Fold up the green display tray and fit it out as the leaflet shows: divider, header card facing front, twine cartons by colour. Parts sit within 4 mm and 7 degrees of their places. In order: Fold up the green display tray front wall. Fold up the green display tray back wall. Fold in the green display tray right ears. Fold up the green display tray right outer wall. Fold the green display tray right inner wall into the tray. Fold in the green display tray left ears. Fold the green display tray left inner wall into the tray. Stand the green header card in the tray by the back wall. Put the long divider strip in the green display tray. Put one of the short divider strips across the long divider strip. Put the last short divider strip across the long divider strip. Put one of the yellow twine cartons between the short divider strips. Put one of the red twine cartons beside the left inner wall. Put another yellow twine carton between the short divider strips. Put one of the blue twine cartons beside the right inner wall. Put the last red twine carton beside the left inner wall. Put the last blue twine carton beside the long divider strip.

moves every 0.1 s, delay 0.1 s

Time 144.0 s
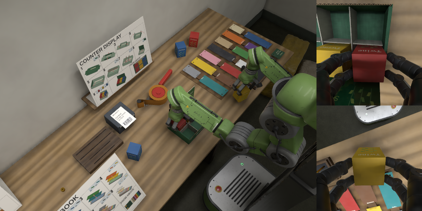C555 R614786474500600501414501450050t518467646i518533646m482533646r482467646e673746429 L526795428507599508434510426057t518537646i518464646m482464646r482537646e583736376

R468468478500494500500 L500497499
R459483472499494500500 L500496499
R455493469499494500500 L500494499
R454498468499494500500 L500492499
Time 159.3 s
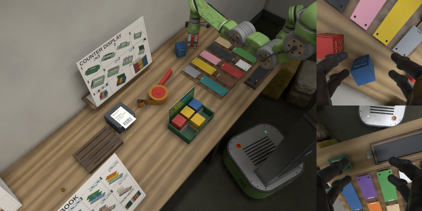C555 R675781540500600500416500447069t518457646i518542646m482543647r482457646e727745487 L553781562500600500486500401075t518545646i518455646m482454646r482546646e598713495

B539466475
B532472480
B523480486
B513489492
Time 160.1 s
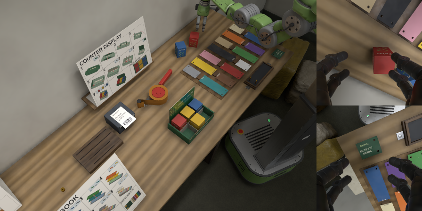C555 R688780562500600500412500453069t518457646i518542646m482543647r482457646e737745509 L568780593500600500478500402075t518545646i518455646m482454646r482546646e610714528

hold
hold
hold
hold
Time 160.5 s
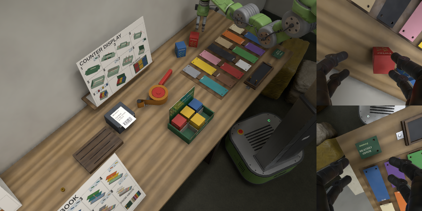C555 R688781563500600500412500453069t518457646i518542646m482543647r482457646e737745509 L568781594500600500478500402075t518545646i518455646m482454646r482546646e609713528

hold
hold
L492502491
L483506485
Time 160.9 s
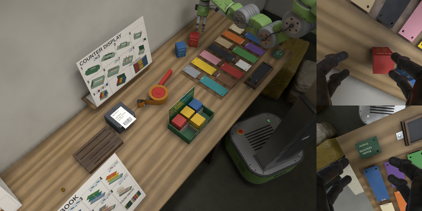C555 R688780562500600500412500453069t518457646i518542646m482543647r482457646e737745509 L568780593500600500478500402075t518545646i518455646m482454646r482546646e609714528

L479507481500499500500
L481506481
L489504487
L497501494
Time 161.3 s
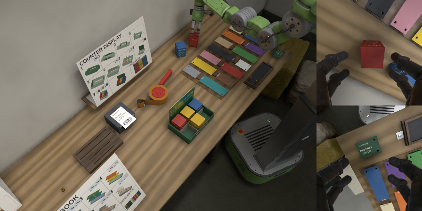C555 R688780562500600500412500453069t518457646i518542646m482543647r482457646e737745509 L559784586500600500479500402075t518545646i518455646m482454646r482546646e606715524

hold
hold
L501499500
hold
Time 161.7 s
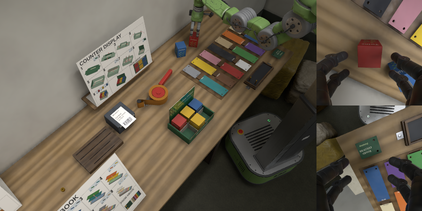C555 R688780562500600500412500453069t518457646i518542646m482543647r482457646e737745509 L559784585500600500479500402075t518545646i518455646m482454646r482546646e606716524

L500506499t500498500i500502500m500502500r500498500
L500519499t500494500i500508500m500508500r500492500
L500526499t500497500i500503500m500503500r500497500
L501525499t500496500i500506500m500506500r500494500
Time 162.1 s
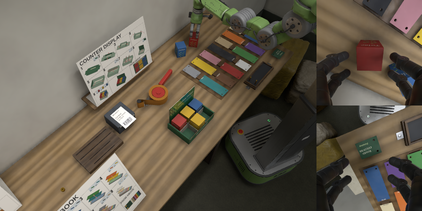C555 R688780562500600500412500453069t518457646i518542646m482543647r482457646e737745509 L559789585500600500479500402068t518542646i518458646m482458646r482542646e605717524

L501516499t500501500i500499500m500499500r500501500
L502507499
hold
hold
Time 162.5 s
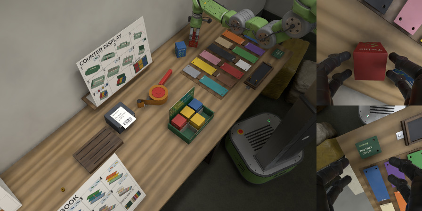C555 R688780562500600500412500453069t518457646i518542646m482543647r482457646e737745509 L559795585500600500479500402067t518542646i518459646m482459646r482541646e605719525

L501499499t500494500i500506500m500506500r500494500
Lt500488500i500512500m500512500r500488500
Lt500488500r500488500
Lt500497500i500504500m500504500r500496500
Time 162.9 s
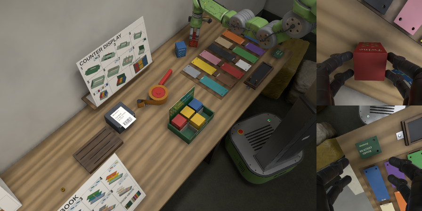C555 R688780562500600500412500453069t518457646i518542646m482543647r482457646e737745509 L559795585500600500479500402053t518534646i518466647m482466646r482534647e605719525

Lt500495499i500510498m500510498r500491498
Lt500489498i500518496m500518496r500483496
Lt500487497i500520495m500520495r500481495
Li500518496m500518496
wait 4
L501487499
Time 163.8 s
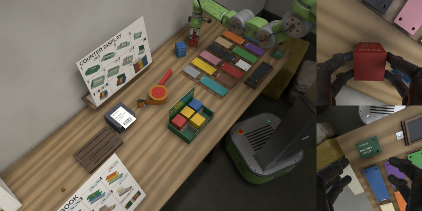C555 R688780562500600500412500453069t518457646i518542646m482543647r482457646e737745509 L559795585500600500479500402050t518533646i518467646m482467646r482533646e605719524

L501465499
L500450494
L498448484501500501500
L496458471501501501500
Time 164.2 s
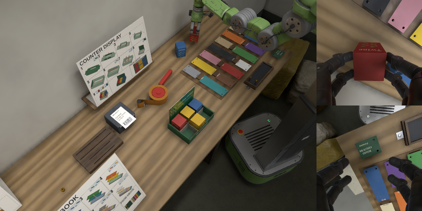C555 R688780562500600500412500453069t518457646i518542646m482543647r482457646e737745509 L558778583499600501479501402050t518533646i518467646m482467646r482533646e607715521

L494473458501502501500
L492487449501503501500
L491494445501505501500e509515465
L490497445500506501500e508515468
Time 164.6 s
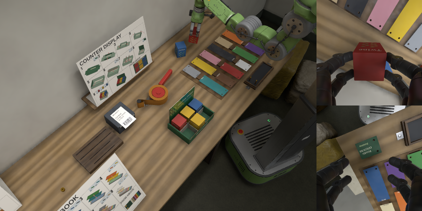C555 R688780562500600500412500453069t518457646i518542646m482543647r482457646e737745509 L555771566497600504475503403050t518533646i518467646m482467646r482533646e610718510

L491498445499506501500e507512471
L491498445498506500500
L491498445498505500500
L491498445498506500500
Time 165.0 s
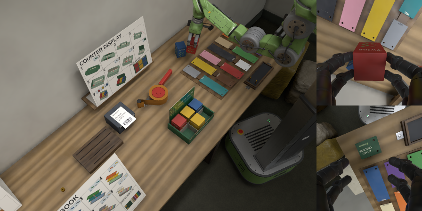C555 R688780562500600500412500453069t518457646i518542646m482543647r482457646e737745509 L551770544496600504467502406050t518533646i518467646m482467646r482533646e614723497

L493498445499506501500
L494497445499506501500
L496496444498506500500
L498495445498506500500
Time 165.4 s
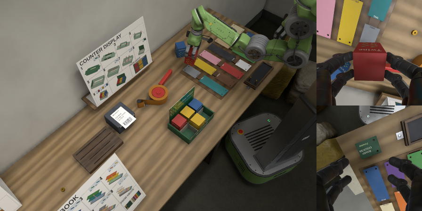C555 R688780562500600500412500453069t518457646i518542646m482543647r482457646e737745509 L548770521495600503459501409050t518533646i518467646m482467646r482533646e618726487

L501494445498505500500
L507494446498506500500
L513493447498506500500e518505484
L520493449499506500500e523505486
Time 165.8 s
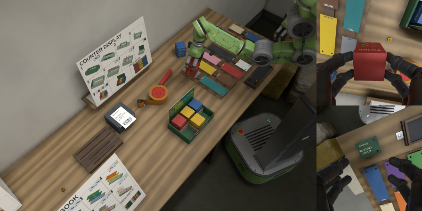C555 R688780562500600500412500453069t518457646i518542646m482543647r482457646e737745509 L549768498495600502451499413050t518533646i518467646m482467646r482533646e623727479

L526493452499506500500e527503488
L528493453498506500500e528501490
L526495451498506500500e524501493
L516498449498505499500e512503495
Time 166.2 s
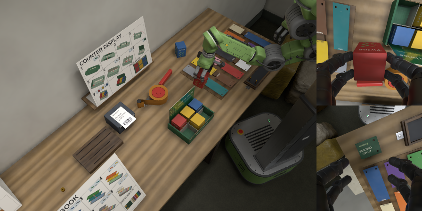C555 R688780562500600500412501453069t518457646i518542646m482543647r482457646e737745509 L559765478494600501444498417050t518533646i518467646m482467646r482533646e634729474

L503501448498505499500
L490504448498506499500
L481506449498506500500e476501490
L477508450498505500500e473497487
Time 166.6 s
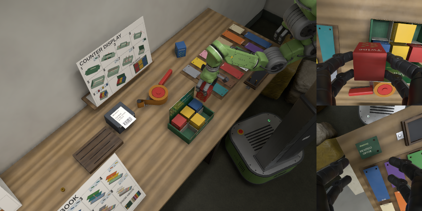C555 R688780562500600500412500453069t518457646i518542646m482543647r482457646e737745509 L559766457495600500437497422050t518533646i518467646m482467646r482533646e634730471

L476507451498504500500
L477507451
L476506451499501499500
L476506451500500498500
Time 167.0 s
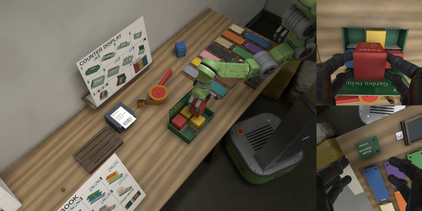C555 R688780562500600500412500453069t518457646i518542646m482543647r482457646e737745509 L549770436497600499434497425050t518533646i518467646m482467646r482533646e621730464

L476506451500500498500
L481505461500500499500
L491501480
hold
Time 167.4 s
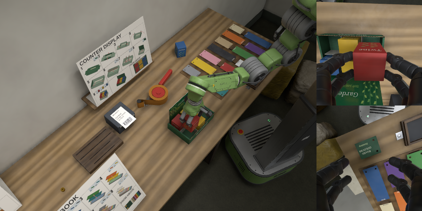C555 R687780562500600500412500453069t518457646i518542646m482543647r482457646e737745509 L540772419501600501433501426050t518533646i518467646m482467646r482533646e607727454

hold
hold
hold
hold
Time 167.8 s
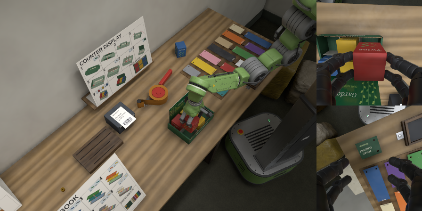C555 R688780562500600500412500453069t518457646i518542646m482543647r482457646e737745509 L540772419500600500433500425050t518533646i518467646m482467646r482533646e607727453

L499500500
hold
hold
hold
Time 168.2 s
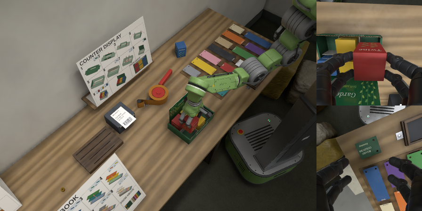C555 R688780562500600500412501453069t518457646i518542646m482543647r482457646e737745509 L540772418500600500433500425050t518533646i518467646m482467646r482533646e606727453

L502518500
L502536499
L502537498501500499500
L500526497502500498500
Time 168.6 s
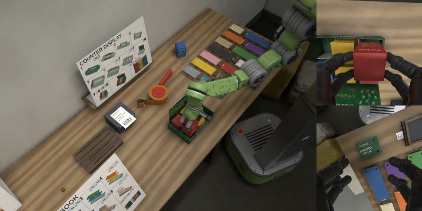C555 R688780562500600500412500453069t518457646i518542646m482543647r482457646e737745509 L540782418500600500433500426050t518533646i518467646m482467646r482533646e607731453

L498521497504500496500
L497519496506500495500
L498515496505500496500
L500511498503500498500
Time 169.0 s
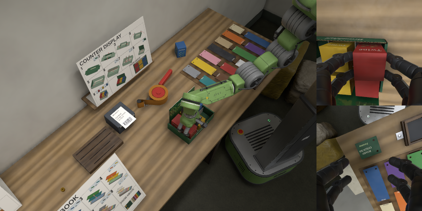C555 R688780562500600500412500453069t518457646i518542646m482543647r482457646e737745509 L539792417507599508434511426050t518533646i518467646m482467646r482533646e602731449

L501507500
L501504500t500491498i500514497m500513497r500487497
Lt500497499i500505499m500505499r500495499
L501500500t500501500i500499500m500499500r500501500
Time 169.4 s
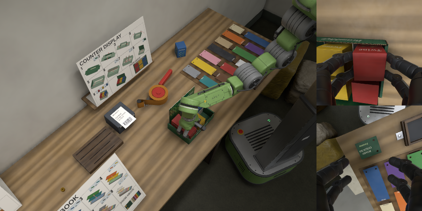C555 R688780562500600500412500453069t518457646i518542646m482543647r482457646e737745509 L539794417508599509434512426050t518533646i518467646m482467646r482533646e601731449

Lt500501500i500499500m500499500r500501500
Lt500502500i500498500m500498500r500502500
Lt500502500i500498500r500502500
Lt500502500m500499500
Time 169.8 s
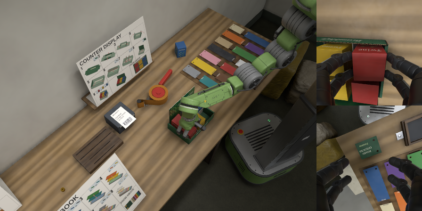C555 R688780562500600500412501453069t518457646i518542646m482543647r482457646e737745509 L539794417508599509434512426055t518536646i518465646m482464646r482535646e601732449

L501500499m500499500
L500499499
hold
hold
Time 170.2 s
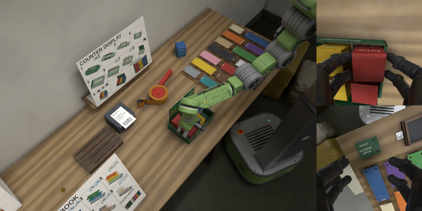C555 R688780562500600500412500453069t518457646i518542646m482543647r482457646e737745509 L538794416508599509434512426058t518537646i518463646m482463646r482536646e601731448

L501498500
L501495500
L501493499
L501491500
L501488500
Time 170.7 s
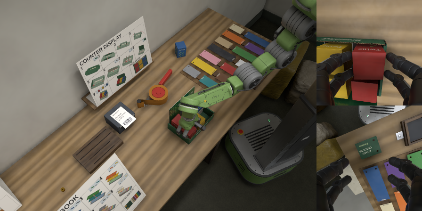C555 R688780562500600500412501453069t518457646i518542646m482543647r482457646e737745509 L538793416508599509434512426058t518537646i518463646m482463646r482536646e601731448

L501482502
L501469507500503500500
L501456514499505501500
L502453525499507501500m500499500
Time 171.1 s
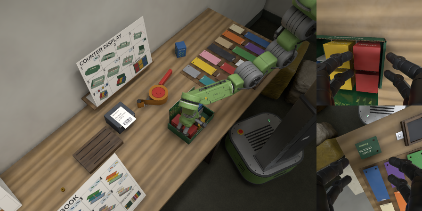C555 R688780562500600500412501453069t518457646i518542646m482543647r482457646e737745509 L538785417508599509433511427058t518537646i518463646m482463646r482537646e601728449

L502457535500507501500t500503500i500497500m500497500r500503500
L501463542500507501500t500509500i500491500m500491500r500509500e508477519
L501468546500507501500
L502477550500508500500
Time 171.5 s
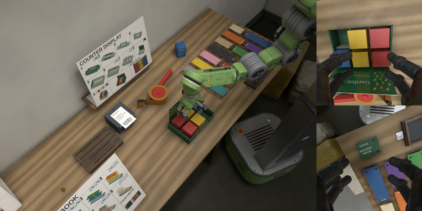C555 R688780562500600500412501453069t518457646i518542646m482543647r482457646e737745509 L539767431505600506426508434063t518540646i518461646m482461646r482539646e605720456

L502487553501508500500
L502496555501507501500
L502503556500507501500
L502507556500507501500
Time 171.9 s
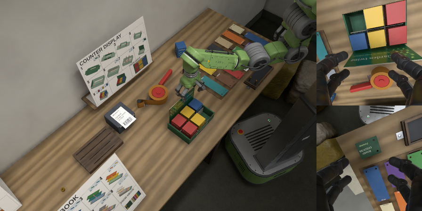C555 R688780562500600500412501453069t518457646i518542646m482543647r482457646e737745509 L539761455504600505418506443075t518546646i518455646m482455646r482545646e610717467

L502508556500507501500
L503509556500507501500
L503508555500507501500
L503508554500507501500
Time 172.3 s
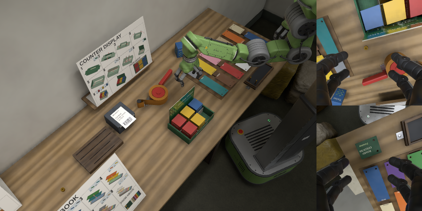C555 R688780562500600500412501453069t518457646i518542646m482543647r482457646e737745509 L539764476503600503413504451075t518546646i518455646m482455646r482545646e612719473

L503508554501507501500
L503508554500507501500
L503508554500508501500
L502507554500508502500
